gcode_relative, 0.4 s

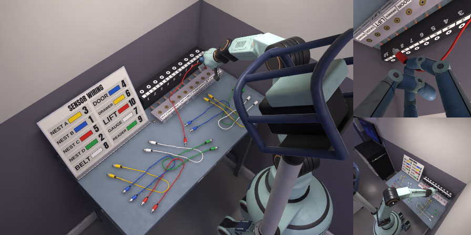R 575 -192 211, 62 -9 -78, 71 49 51, 13, tips 0 28 101, 7 -6 139, -5 -4 140. Base. Camera -89 673 1240, 41 -43 -80, -72 -70 0

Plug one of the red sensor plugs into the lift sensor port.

G91 G1 X26.1 Y-45.6 Z-61.8 A13.8 B-4.8 C-9.9 S17.1
